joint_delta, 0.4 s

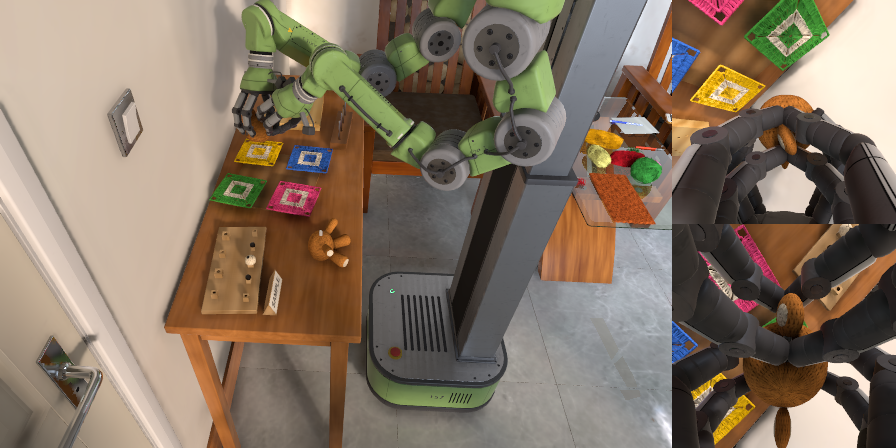R joints -7 16 27 81 141 152 86, 554 -43 984, 6 40 -92, 64 69 34, 46, tips 19 -30 145, 18 32 145, -18 32 145, -18 -30 145. L joints -28 -29 64 86 149 95 34, 521 -24 1011, 60 -28 -75, 70 63 33, 0, tips 18 4 146, 18 -6 146, -18 -4 146, -18 9 147. Torso joints 752. Base. Camera 324 960 1643, 2 -72 -70, -100 -5 2

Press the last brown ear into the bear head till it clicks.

R499499499500498499500486t498545475i500439459m500439458r500559459 L502497500506504496501500t500480489i500529482m500526483r500471482 B500500500
